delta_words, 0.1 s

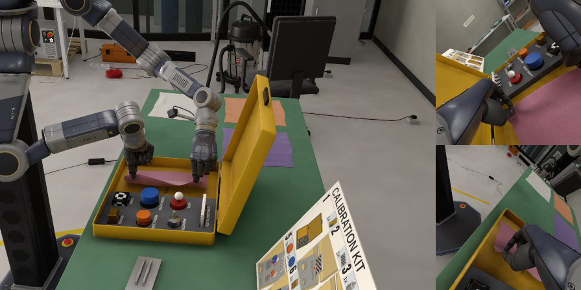R -209 715 1038, -1 98 -17, 5 18 98, 0, tips 16 42 122, 17 56 124, 7 45 63, -10 43 56, -22 42 51. L -22 714 1028, 0 100 -10, 5 10 99, 0, tips 15 -40 123, 17 -54 124, 7 -45 62, -10 -43 56, -22 -41 51. Base. Camera 771, 3 50 87, 100 -6 0

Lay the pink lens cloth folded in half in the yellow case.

R left 1 down 19 near 18 tipaway 0t503527486i505472485m500500501r500500500l501499500 L left 1 down 20 near 17 tipaway 0t504470484i506528484m500500500r500500500l500500500 B500500500
